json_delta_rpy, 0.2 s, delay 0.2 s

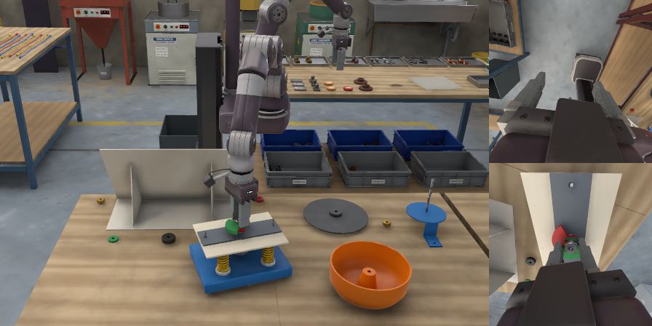R -52 -639 162, 0 0 -100, 45 -89 0, 32. L 399 300 333, 0 0 -100, 0 -100 0, 94. Base. Camera -105 -1801 914, 5 89 -45, 100 -4 2

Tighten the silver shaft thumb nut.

{"right": {"rotation": {"roll": 0.0, "pitch": -0.2, "yaw": 8.0}, "grip": 0.01}}
